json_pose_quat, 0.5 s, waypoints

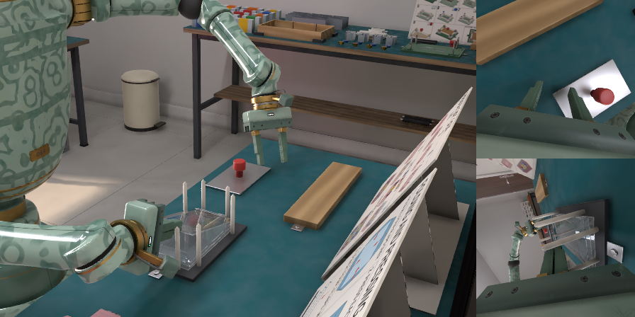R 549 -112 71, 8 95 -30, -2 -30 -95, 1. L 577 319 35, 29 -30 -91, -73 -68 0, 51. Base. Camera 983 -849 583, -36 84 -41, 92 40 2
{"right": {"position": [0.549, -0.112, 0.071], "rotation": [0.589, -0.807, 0.031, -0.025], "gripper": 0.001}, "left": {"position": [0.577, 0.319, 0.035], "rotation": [0.085, 0.897, -0.388, 0.196], "gripper": 0.051}, "base": [0.000, 0.000, 0.000]}

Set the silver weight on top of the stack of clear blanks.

{"right": {"position": [0.549, -0.112, 0.072], "gripper": 0.000}, "left": {"position": [0.537, 0.292, 0.082], "rotation": [0.088, 0.890, -0.403, 0.195], "gripper": 0.064}}
